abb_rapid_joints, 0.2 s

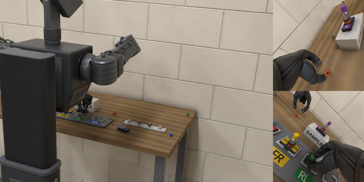R joints 99 -2 -124 119 49 -78 133, 380 55 908, 0 0 -100, 100 0 0, 21, tips 12 22 104, 20 56 105, 5 56 105, -8 36 47, -19 35 42. L joints 92 62 -117 100 76 -29 16, 542 267 914, 0 0 -100, -86 51 0, 30, tips 12 -18 104, 20 -61 106, 6 -61 106, -8 -34 55, -18 -33 50. Torso joints 763. Base. Camera -1072 -769 1567, 89 33 -31, 36 -93 5
T_ROB_R: MoveAbsJ [99.1,-1.5,-124.3,118.6,48.9,-78.4,133.2], vmax, fine, tool0;
T_ROB_R: g_MoveTo 21.2;
T_ROB_R: Set_thumb [12.1,21.9,104.3];
T_ROB_R: Set_index [20.0,55.5,105.1];
T_ROB_R: Set_middle [4.7,55.8,105.2];
T_ROB_R: Set_ring [-8.2,36.0,46.9];
T_ROB_R: Set_little [-18.6,34.9,42.4];
T_ROB_L: MoveAbsJ [92.1,61.8,-116.7,100.1,76.0,-29.1,16.0], vmax, fine, tool0;
T_ROB_L: g_MoveTo 30.4;
T_ROB_L: Set_thumb [12.0,-17.7,104.4];
T_ROB_L: Set_index [19.7,-60.8,105.8];
T_ROB_L: Set_middle [5.7,-60.7,105.5];
T_ROB_L: Set_ring [-8.4,-34.1,55.0];
T_ROB_L: Set_little [-17.8,-32.9,50.1];
Set_torso [762.6];
Set_base [0.0,0.0,0.0];

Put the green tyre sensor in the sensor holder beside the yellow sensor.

T_ROB_R: MoveAbsJ [98.4,0.7,-123.6,118.1,49.7,-75.0,131.7], vmax, fine, tool0;
T_ROB_R: g_MoveTo 6.3;
T_ROB_R: Set_thumb [13.7,36.5,100.5];
T_ROB_R: Set_index [19.0,48.1,103.0];
T_ROB_R: Set_middle [5.2,49.1,103.2];
T_ROB_R: Set_ring [-8.3,35.3,46.8];
T_ROB_R: Set_little [-18.4,34.9,42.3];
T_ROB_L: g_MoveTo 30.5;
T_ROB_L: Set_thumb [11.9,-18.2,104.4];
T_ROB_L: Set_ring [-8.4,-34.1,54.6];
T_ROB_L: Set_little [-17.6,-32.9,50.2];
